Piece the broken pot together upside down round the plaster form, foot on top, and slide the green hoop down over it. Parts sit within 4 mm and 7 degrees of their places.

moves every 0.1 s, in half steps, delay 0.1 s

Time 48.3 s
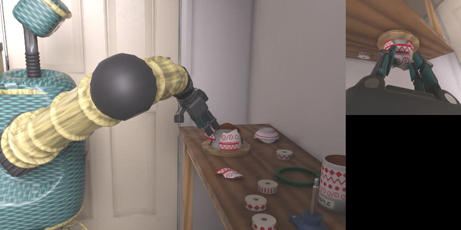C514 R530591561547573550448476582044e480533415

R497502501501500498500
hold
hold
hold
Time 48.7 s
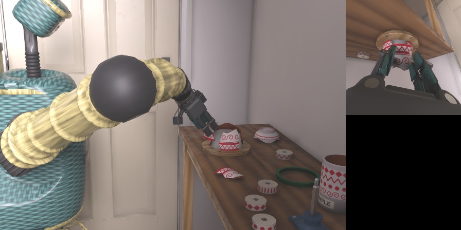C514 R530592561547572550448477582044e480533415

hold
R503508503501500498500
R506516502501500496500
R507528503504500495500
R509532504504500495500
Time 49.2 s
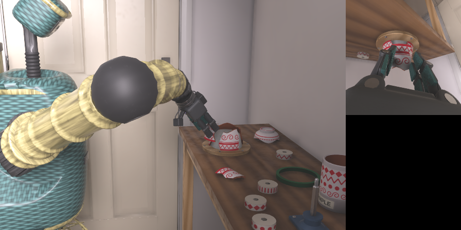C514 R531594561549571551448477582044e481535415

R511530504505500493500
R512520507505500493500
R509514505505500493500
R507508505
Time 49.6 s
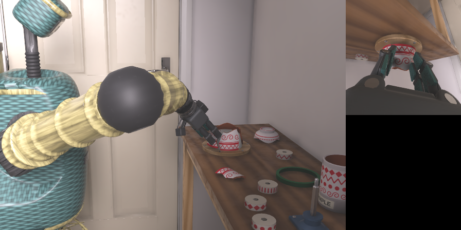C514 R533600562552567553447476581044e484540415

R505504504501500496500
R503502503501500498514
hold
hold
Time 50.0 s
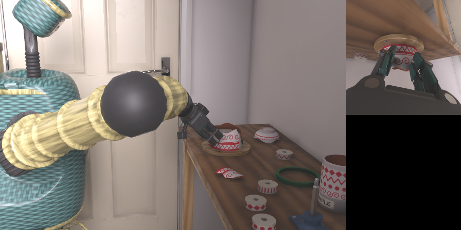C514 R534601563553566554446477581052e484540415

hold
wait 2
R496496499
R494494493503502503500
R494490483508504512500
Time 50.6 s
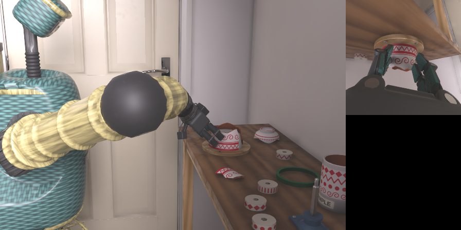C514 R534600562553566554447476581058e484540414

R494490472512508524503
R499488459519514539500
R504490450523520552505e462532449
R510492442526526561500e464546448
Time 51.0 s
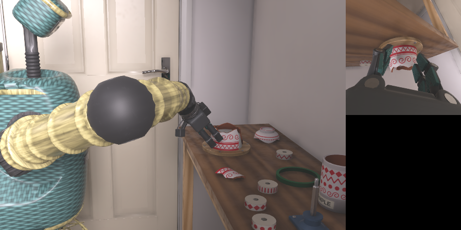C514 R533598555542570558461456581063e476544405

R514494441525528568505
R514498441524528571500
R514500441519528572503
R514504441517528573500
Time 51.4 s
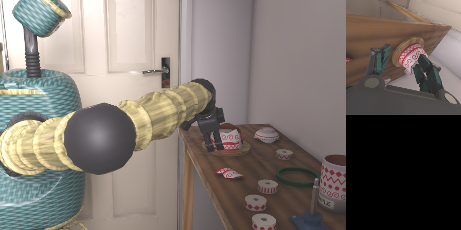C514 R536597542519574565507433574071e470554396

R514504441514528574500
R514506441508528574500
R513510439505526577500
R515512439503526576500
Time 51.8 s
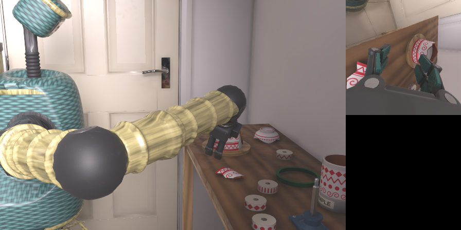C514 R539598529493570571557445561072e469561393

R514514441499524575503
R512514447496520567500
R510514457495516558500
R507512471495510541500
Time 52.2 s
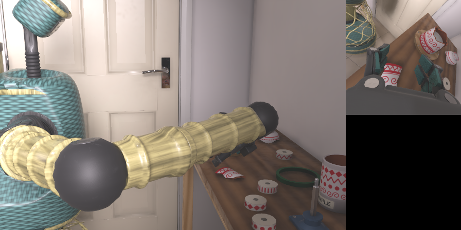C514 R541601516470560574586483548075e470564392

R505508482497506525500
R501502492498502512500
R499502497498502506500
R500502500
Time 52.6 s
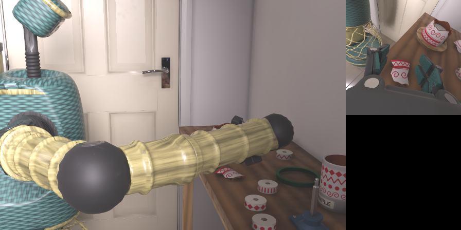C514 R542602513463556574589499545075e470565393

R500500500
hold
hold
hold
R505502498
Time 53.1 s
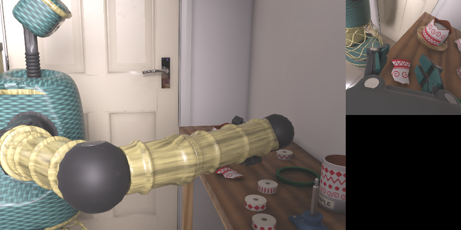C514 R542602513464556575590499544075e470565393

R510504497499498502491
R511514498
R507522498500500500489
R503524499
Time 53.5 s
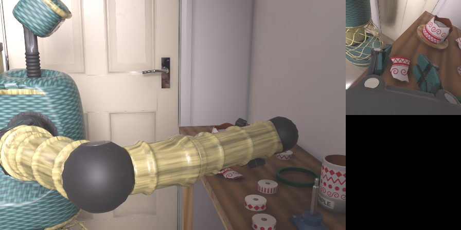C514 R544605512463556574589500545064e472566394

R500522500
R499516502
R499510502500500500474
hold
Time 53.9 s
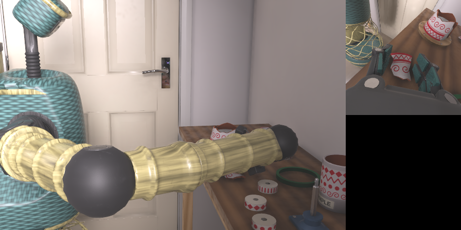C514 R544609512463556574589500545052e472567394

hold
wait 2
R499494502
R501488503497502501500
R503478508493506508500
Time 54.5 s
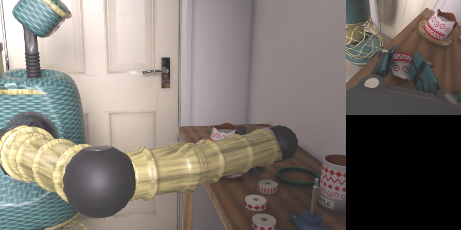C514 R545608512463556574589500545046e472567394

R507470516486510514500
R511464526474516522500
R516462536467524530500
R521466545458530535500
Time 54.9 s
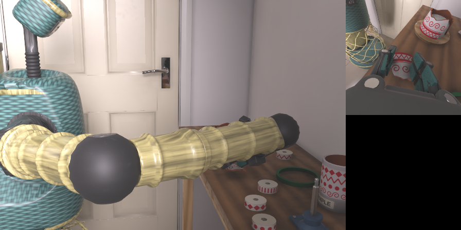C514 R547602516462561570592518534046e477557400

R523474547453536540500e545442562
R524480550451540539500e545446567
R524482550451542537500e544450569
R524482550452542535500e544454570
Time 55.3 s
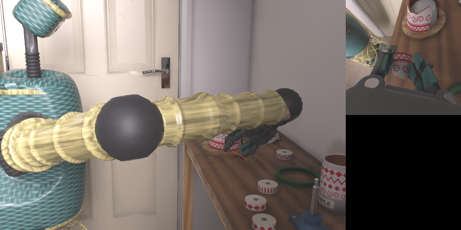C514 R552596526460571557586551497046e486545414

R524486550451544533500e542464570
R524488550450546530500e538464573
R524488550451548528500e535454582
R524490550449548526500e535462582
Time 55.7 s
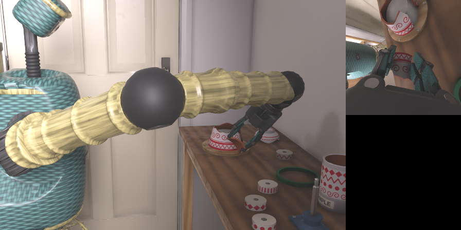C514 R557593537458580543563560451046e495536431

R524490550448548523500e533462588
R524492548450550519500e531468587
R524492550449550517500e528474588
R522496549449552515500e523466597
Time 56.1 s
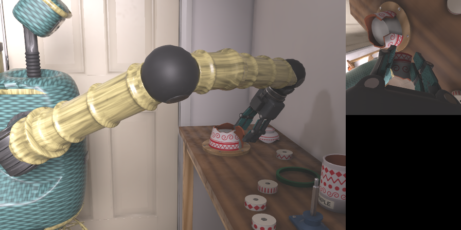C514 R562591547457586528528542414046e502529450

R524500548450552513500e517460605
R524500548449552510500e522480599
R523504547448552508500e522490599
R520512542454546504500
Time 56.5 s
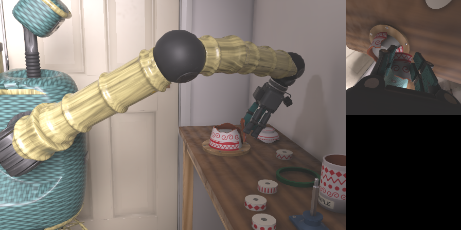C514 R567591558455589511488506401046e507524472

R516512536463538501500
R511510526474526501500
R508512514485516501500
R504508506492508499500
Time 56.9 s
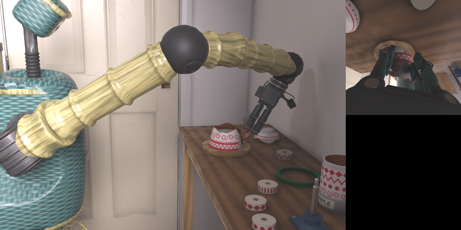C514 R571594565455589500464482408046e508523485

R501502503496504499500
R499500502
hold
hold
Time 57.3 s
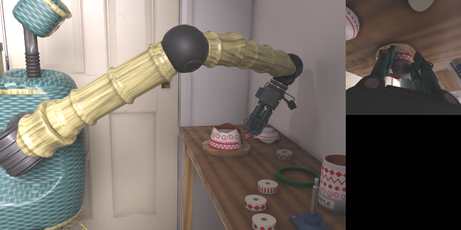C514 R571595565456590499461480410046e508522486

hold
R497508503501500503500
R495518502502500505500
R495530502502502507500
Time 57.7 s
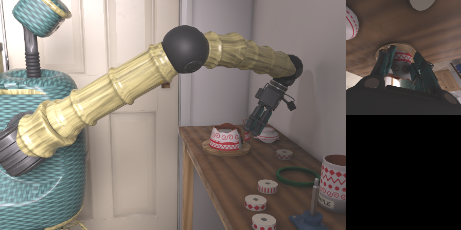C514 R570596566454589500462480410046e509524486

R492534503503502510500
R489530506505500510500
R490522505505500510500e518534486
R490514505505500510500e518538481
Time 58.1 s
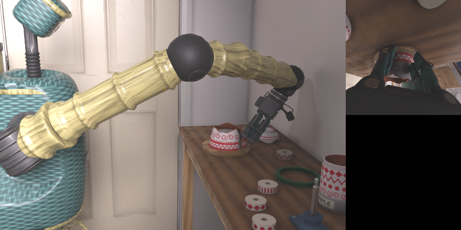C514 R568603566448585502463479410046e512530485

R492510503505500508500e515532484
R494504504502500505500e507520492
R495500502500500504514e501508496
hold
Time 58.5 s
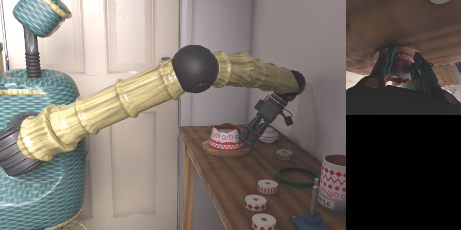C514 R567604567444583504464479409046e514534483

hold
hold
R500500500
hold
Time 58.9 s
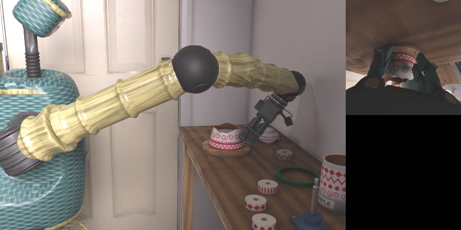C514 R567604567443582504464479409060e514534483

hold
R502496501501500498500
R506492502501498496500
R513486509505490493500
R522486521511480487507
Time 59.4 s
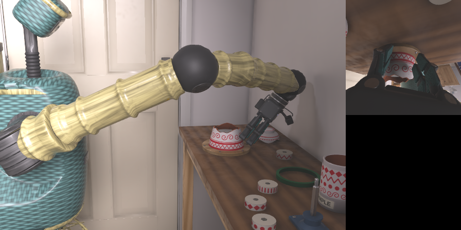C514 R568603568445584504466482408060e514534484

R532486540517468479500
R537488553520456469513
R541490565523446464500
R542492570521442461505
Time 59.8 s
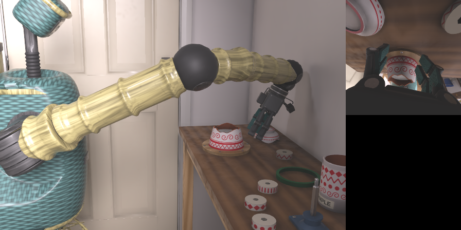C514 R576600578462593502494500400076e514534491

R544492575517438462500
R545490573513436462500
R539494566507442464500
R532494555505450470500
